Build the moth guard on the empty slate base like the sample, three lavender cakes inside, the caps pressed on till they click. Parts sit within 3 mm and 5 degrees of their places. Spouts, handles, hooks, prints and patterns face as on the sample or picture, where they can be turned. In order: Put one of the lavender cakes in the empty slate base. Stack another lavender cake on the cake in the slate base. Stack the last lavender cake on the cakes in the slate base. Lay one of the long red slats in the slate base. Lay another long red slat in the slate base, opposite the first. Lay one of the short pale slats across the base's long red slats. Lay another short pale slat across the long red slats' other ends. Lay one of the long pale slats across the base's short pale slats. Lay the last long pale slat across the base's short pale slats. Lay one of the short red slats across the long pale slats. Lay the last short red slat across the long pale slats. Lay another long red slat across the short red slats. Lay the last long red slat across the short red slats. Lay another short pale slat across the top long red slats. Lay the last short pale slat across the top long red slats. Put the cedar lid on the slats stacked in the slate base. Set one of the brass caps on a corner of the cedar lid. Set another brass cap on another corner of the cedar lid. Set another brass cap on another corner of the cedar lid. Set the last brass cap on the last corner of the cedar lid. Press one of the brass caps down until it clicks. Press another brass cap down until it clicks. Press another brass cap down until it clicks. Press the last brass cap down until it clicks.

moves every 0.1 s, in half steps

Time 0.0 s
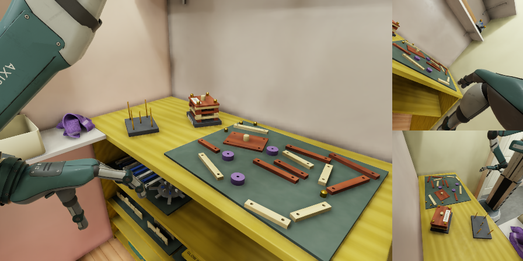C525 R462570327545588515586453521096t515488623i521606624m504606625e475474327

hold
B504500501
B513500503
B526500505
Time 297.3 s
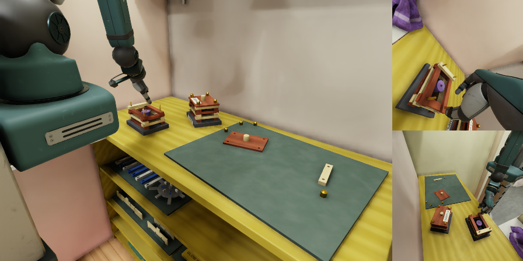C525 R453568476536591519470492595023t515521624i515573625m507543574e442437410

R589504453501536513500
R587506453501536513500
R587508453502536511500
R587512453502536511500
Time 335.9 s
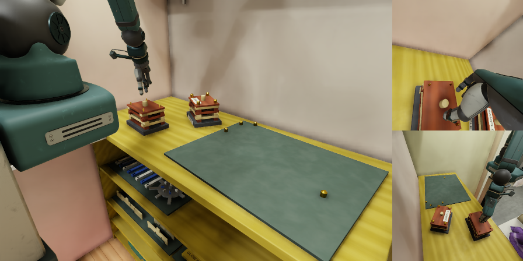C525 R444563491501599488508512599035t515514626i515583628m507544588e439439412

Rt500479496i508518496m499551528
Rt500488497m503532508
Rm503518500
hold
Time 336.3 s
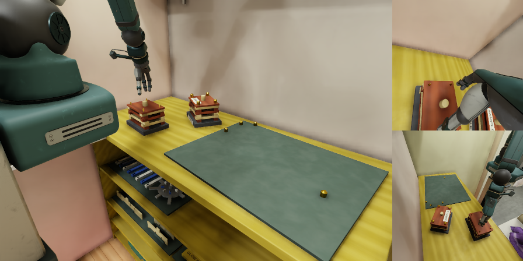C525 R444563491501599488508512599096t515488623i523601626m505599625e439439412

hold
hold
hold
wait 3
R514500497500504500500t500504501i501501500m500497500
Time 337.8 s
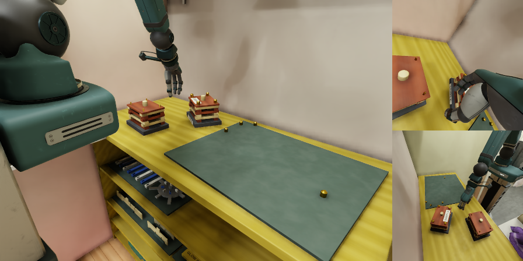C525 R479563482498600492535508593043t515519624i524576625m506577625e453439408

R606500471505522498500t500502500i500495500m500495500
R604500470505522498500t500502500i500496500m500496500
R604504470503522497500i500497500m500499500
R602514469503520497500i500498500m501498500
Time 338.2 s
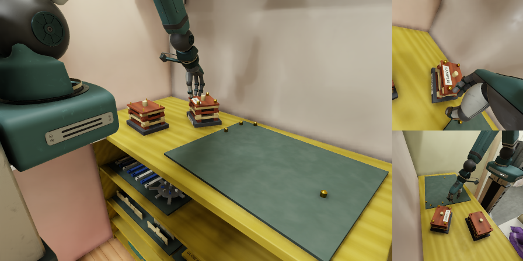C525 R498564478498600496548505588036t515522624i524572625m506572625e463440405

R600526470503520497500t500505499i500497499m500498499
R590546473503518499500t500501500i500499500m501500500
R578564477503516499500m500499500
R568574479503512497500
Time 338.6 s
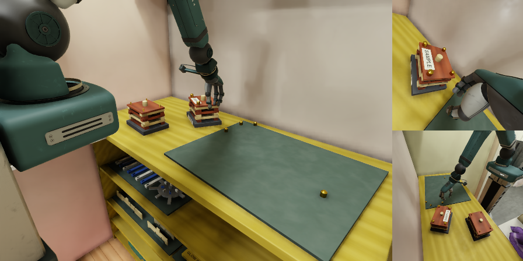C525 R517573473498600498559502580033t515524624i524571625m507571625e473448407

R561576481503510497500t500499500
R552568482501510498500
R542556486501508498500m500501500
R528538489
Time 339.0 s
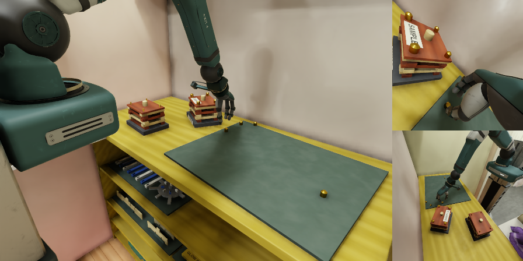C525 R529588470499600499565501576033t515523624i524571625m506571625e482460410

R517522494501502498500
hold
R503502499
hold
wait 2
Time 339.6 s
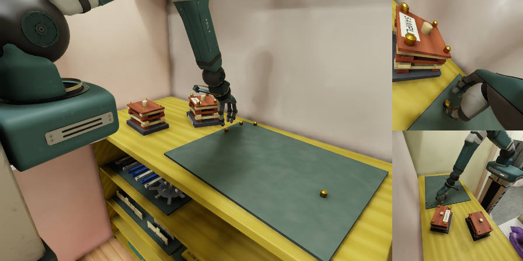C525 R530590469500600500566500576034t515523624i524571625m507572625e484463410

R502510501
R502520501
R500528500
R500530500t500505500i500495500m500495500
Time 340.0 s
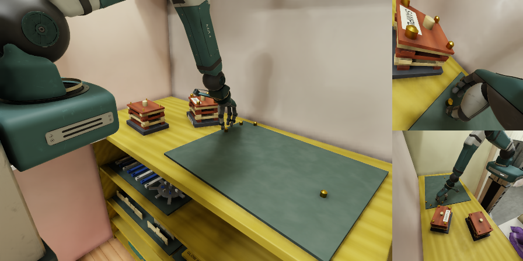C525 R530595469500600499566500576034t515523624i524571625m507571625e485466411

R500526500
R500518500i500495500
R500508500t500504500i500495500m500495500
Rt500504500i500495500m500495500
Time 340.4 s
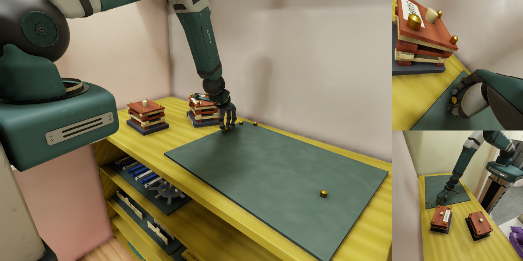C525 R531598469500600500566500576022t515528624i524564626m506565625e485469412

Rt500504500i500495500
Rt500504500i500494500m500495500
Rt500504500i500495500m500495500
Rt500504500i500494500m500495500
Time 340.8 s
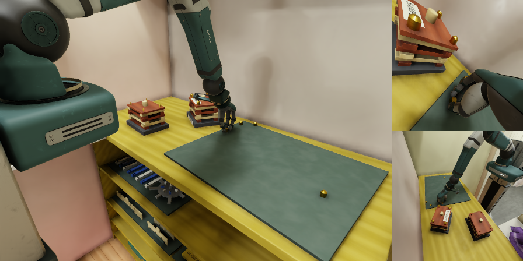C525 R530598469500600500566500576011t515533624i524558626m506559625e485469412

Rt500502500m500495500
Rt500499500i500499500m500495500
Rt500505499i499497499m500499499
Rt501511497i499495498m500498498
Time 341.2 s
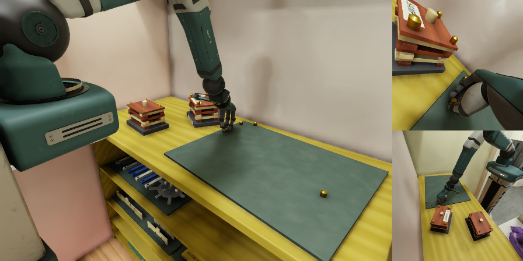C525 R530598469500600500566500576010t515532625i524556626m507557625e485469412

Rt501513496
Ri499495498m499496498
R500498500i499494498m499495498
R500484500i498493498m499494498
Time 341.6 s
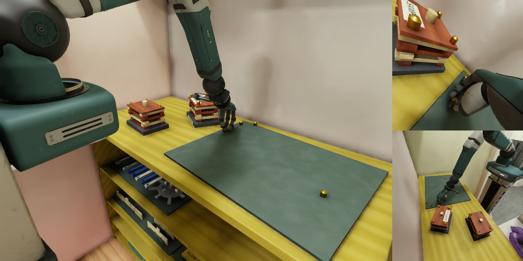C525 R530598469500600500566500576007t515535624i524556626m506557625e485469412

R500468500t501510497
R501452498t501511497
R500442500
R500452500i499493497
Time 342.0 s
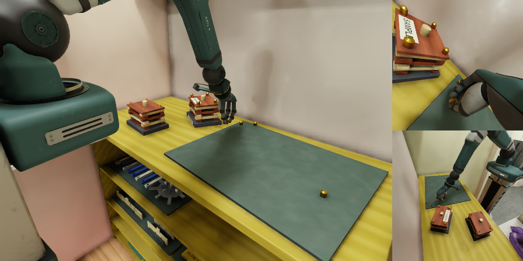C525 R530587469500600500566500576007t515534624i524556626m506557625e483462410

R500468500t502512496
R502486501t502513496
R500496500
Ri498493498m500494497
